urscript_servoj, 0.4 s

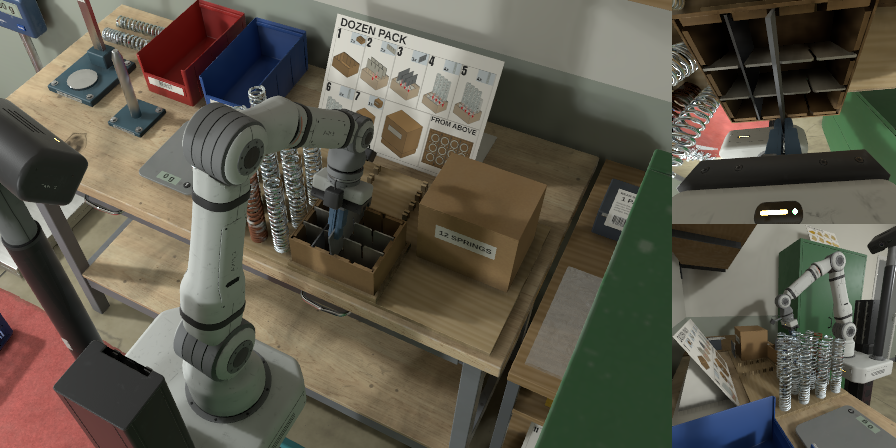R joints 7 11 120 -3 69 -5, 398 -68 147, -35 0 -94, 0 -100 0, 2. Torso joints 514. Base. Camera -397 -576 1300, 54 34 -77, 49 -87 -5
servoj([0.1156, 0.1944, 2.0962, -0.0596, 1.2002, -0.0820])
rq_move(250)
set_torso([0.514])
set_base([0.000, 0.000, 0.0000])

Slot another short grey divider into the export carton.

servoj([0.1160, 0.2924, 2.1270, -0.0634, 1.0920, -0.0737])
rq_move(255)
